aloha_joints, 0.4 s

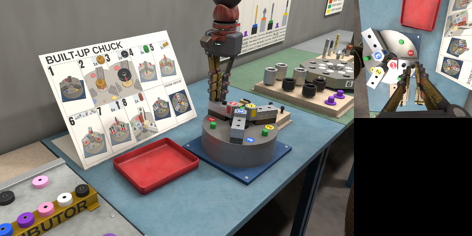R joints -25 15 33 90 1 41 94, 540 240 150, 0 1 -100, 94 35 0, 12. Torso joints 205. Camera -93 780 507, 75 -47 -47, -53 -85 1
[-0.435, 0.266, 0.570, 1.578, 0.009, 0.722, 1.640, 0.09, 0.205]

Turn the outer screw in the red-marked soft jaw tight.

[-0.438, 0.268, 0.568, 1.575, 0.005, 0.726, 2.003, 0.06, 0.205]
